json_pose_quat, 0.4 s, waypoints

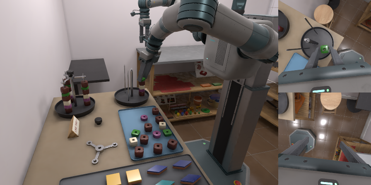R 408 -444 237, 0 0 -100, 0 -100 0, 128. L 522 -66 124, 21 -25 -95, -78 -62 0, 41. Base. Camera 775 837 496, -23 -87 -44, -97 25 1
{"right": {"position": [0.408, -0.444, 0.237], "rotation": [0.001, -1.000, 0.000, 0.001], "gripper": 0.128}, "left": {"position": [0.522, -0.066, 0.124], "rotation": [0.070, 0.888, -0.429, 0.150], "gripper": 0.041}, "base": [0.000, 0.000, 0.000]}

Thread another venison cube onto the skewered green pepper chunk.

{"left": {"position": [0.512, -0.020, 0.148], "rotation": [0.076, 0.866, -0.472, 0.146]}}
